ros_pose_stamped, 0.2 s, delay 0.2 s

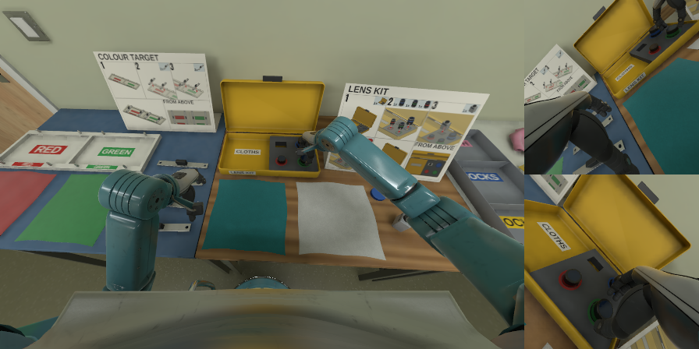R 564 -160 68, 0 0 -100, 100 9 0, 48, tips 15 15 124, 21 78 125, 4 78 125. L 370 184 112, -4 0 -100, -100 0 4, 96, tips 15 12 123, 21 -106 124, 4 -106 125. Base. Head 0 55. Camera 139 0 556, 57 0 -82, 0 -100 0
right_pose: {position: {x: 0.5644, y: -0.1601, z: 0.0678}, orientation: {x: 0.676, y: 0.737, z: 0.000, w: 0.001}}
right_gripper: {position: 0.0482}
right_thumb: {thumb_x: 0.0153, thumb_y: 0.0150, thumb_z: 0.1241}
right_index: {index_x: 0.0214, index_y: 0.0782, index_z: 0.1253}
right_middle: {middle_x: 0.0037, middle_y: 0.0781, middle_z: 0.1252}
left_pose: {position: {x: 0.3697, y: 0.1840, z: 0.1121}, orientation: {x: 0.707, y: -0.707, z: -0.014, w: 0.014}}
left_gripper: {position: 0.0960}
left_thumb: {thumb_x: 0.0151, thumb_y: 0.0120, thumb_z: 0.1231}
left_index: {index_x: 0.0212, index_y: -0.1057, index_z: 0.1242}
left_middle: {middle_x: 0.0041, middle_y: -0.1062, middle_z: 0.1253}
base: {forward: 0.0000, left: 0.0000, turn_left: 0.000}
head: {pan: -0.001, tilt: 0.960}

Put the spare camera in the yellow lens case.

right_pose: {position: {x: 0.5275, y: -0.2028, z: 0.1087}, orientation: {x: 0.634, y: 0.774, z: 0.001, w: 0.003}}
right_gripper: {position: 0.0485}
right_thumb: {thumb_x: 0.0155, thumb_y: 0.0146, thumb_z: 0.1240}
right_index: {index_x: 0.0214, index_y: 0.0783, index_z: 0.1253}
right_middle: {middle_x: 0.0038, middle_y: 0.0780, middle_z: 0.1251}
left_pose: {position: {x: 0.3698, y: 0.1839, z: 0.1120}, orientation: {x: 0.707, y: -0.707, z: -0.014, w: 0.014}}
base: {forward: 0.0000, left: -0.0002, turn_left: 0.000}
head: {pan: 0.000, tilt: 0.960}
